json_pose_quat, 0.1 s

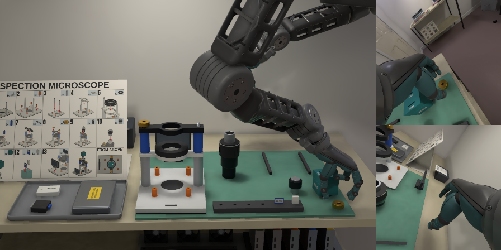R 458 -149 198, 0 0 -100, 91 42 0, 54, tips 15 -1 124, 15 94 125, 6 43 74, -10 41 66. L 43 -13 49, -1 1 -100, 76 65 0, 47, tips 15 -15 124, 24 -78 125, 6 -78 125, -10 -40 66. Base. Camera -452 1187 701, 60 -72 -35, -77 -64 -1
{"right": {"position": [0.458, -0.149, 0.198], "rotation": [0.001, 0.537, 0.843, 0.001], "gripper": 0.054, "thumb": [0.015, -0.001, 0.124], "index": [0.015, 0.094, 0.125], "middle": [0.006, 0.043, 0.074], "ring": [-0.010, 0.041, 0.066]}, "left": {"position": [0.043, -0.013, 0.049], "rotation": [0.004, -0.421, -0.907, -0.001], "gripper": 0.047, "thumb": [0.015, -0.015, 0.124], "index": [0.024, -0.078, 0.125], "middle": [0.006, -0.078, 0.125], "ring": [-0.010, -0.040, 0.066]}, "base": [0.000, 0.000, 0.000]}

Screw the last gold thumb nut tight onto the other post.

{"right": {"thumb": [0.015, -0.002, 0.124], "middle": [0.006, 0.043, 0.073], "ring": [-0.010, 0.041, 0.065]}, "left": {"position": [0.043, -0.013, 0.032], "thumb": [0.016, -0.016, 0.124], "index": [0.023, -0.078, 0.125], "ring": [-0.010, -0.041, 0.066]}}
